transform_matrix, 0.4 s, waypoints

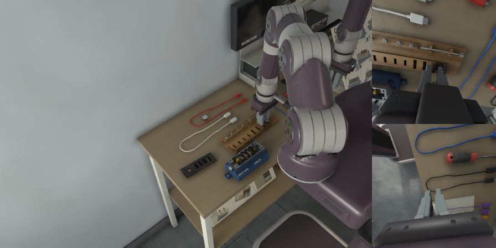R 298 -318 123, -1 1 -100, 100 0 -1, 12. L 391 -42 43, 1 0 -100, 4 -100 0, 17. Base. Camera -156 618 940, 60 -34 -73, -59 -80 -11
right matrix: -0.003 1.000 -0.007 0.298 1.000 0.003 0.006 -0.318 0.006 -0.007 -1.000 0.123; gripper: 0.012
left matrix: 0.999 0.041 0.008 0.391 0.041 -0.999 -0.001 -0.042 0.008 0.002 -1.000 0.043; gripper: 0.017
base: 0.000 0.000 0.000

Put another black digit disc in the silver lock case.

right matrix: -0.003 1.000 -0.007 0.298 1.000 0.003 0.005 -0.318 0.005 -0.007 -1.000 0.123
left matrix: 0.999 0.041 0.008 0.391 0.041 -0.999 -0.001 -0.042 0.008 0.001 -1.000 0.043; gripper: 0.000
